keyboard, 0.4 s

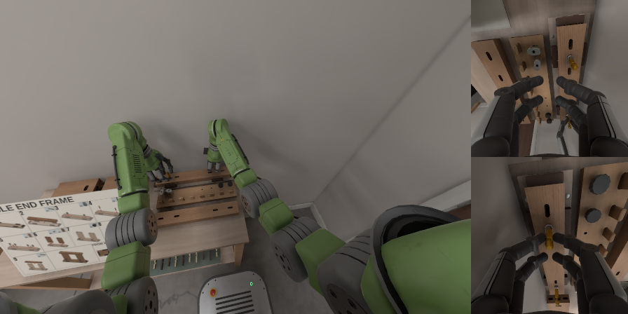R -118 647 494, -21 98 -1, 9 1 -100, 9, tips 19 -12 147, 18 13 147, -18 12 146, -18 -11 147. L -314 591 406, 21 98 1, -4 0 100, 19, tips 19 18 146, 18 -18 146, -18 -18 146, -18 18 146. Base. Camera 1588, 0 75 66, 100 0 0

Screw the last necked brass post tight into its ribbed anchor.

R> d1 f1 w5 e18 x9 thumb 0 17 -11 index 0 -31 -17 middle 0 -26 -15 ring 0 27 -16
